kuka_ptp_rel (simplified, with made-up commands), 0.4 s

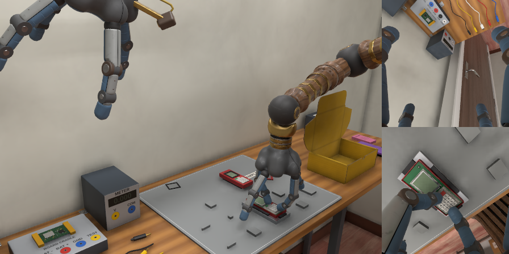R joints 45 69 -114 119 59 -80 -81, 501 -110 50, 0 0 -100, -95 30 0, 22, tips 0 -21 179, 134 0 167, 0 21 179, -134 0 166. L joints -43 106 81 117 -82 -76 -87, 705 408 502, 48 14 -87, -87 19 -45, 195, tips 0 110 179, 110 0 179, 0 -110 179, -110 0 179. Torso joints 469. Camera 229 787 606, 50 -80 -34, -85 -53 1

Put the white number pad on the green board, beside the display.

R: GRIP(37.2)
R: SET_thumb({thumb_x 0.0, thumb_y -11.6, thumb_z 1.8})
R: SET_index({index_x 11.1, index_y 0.0, index_z -9.0})
R: SET_middle({middle_x 0.0, middle_y 13.1, middle_z 2.1})
R: SET_ring({ring_x -10.8, ring_y 0.0, ring_z -7.5})
